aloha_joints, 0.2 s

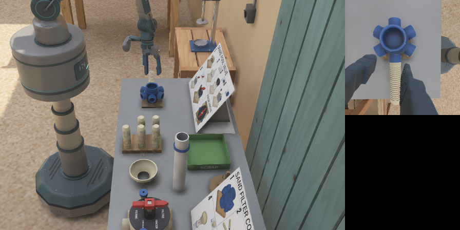R joints -26 52 117 -44 18 -20, 456 146 141, 6 -21 -98, -100 2 -6, 52. Torso joints 398. Base. Camera 899 -1351 1192, -15 74 -65, 97 22 3
[-0.450, 0.902, 2.047, -0.768, 0.317, -0.348, 0.58, 0.398, 0.000, 0.000, 0.000]

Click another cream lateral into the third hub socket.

[-0.349, 0.857, 2.097, -0.665, 0.224, -0.391, 0.58, 0.398, 0.000, 0.000, 0.000]
